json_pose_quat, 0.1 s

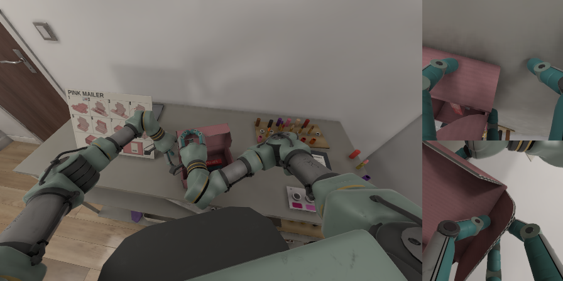R 521 -36 227, 99 -1 -11, 11 0 99, 7, tips 0 -12 146, 7 8 147, -9 8 146. L 568 27 43, -14 -40 -91, 73 57 -37, 104, tips 0 60 147, 52 -30 147, -52 -30 147. Base. Head -13 49. Camera 103 -18 666, 64 -15 -75, -23 -97 0
{"right": {"position": [0.521, -0.036, 0.227], "rotation": [0.474, 0.529, 0.523, 0.471], "gripper": 0.007, "thumb": [0.000, -0.012, 0.146], "index": [0.007, 0.008, 0.147], "middle": [-0.009, 0.008, 0.146]}, "left": {"position": [0.568, 0.027, 0.043], "rotation": [0.020, 0.408, 0.887, -0.215], "gripper": 0.104, "thumb": [0.000, 0.060, 0.147], "index": [0.052, -0.030, 0.147], "middle": [-0.052, -0.030, 0.147]}, "base": [0.000, 0.000, 0.000], "head": [-0.230, 0.849]}

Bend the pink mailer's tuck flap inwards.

{"right": {"position": [0.532, -0.036, 0.240], "rotation": [0.386, 0.596, 0.591, 0.383], "gripper": 0.045, "thumb": [0.000, -0.032, 0.147], "index": [0.032, 0.019, 0.145], "middle": [-0.031, 0.018, 0.146]}, "left": {"gripper": 0.105, "index": [0.053, -0.030, 0.147]}}
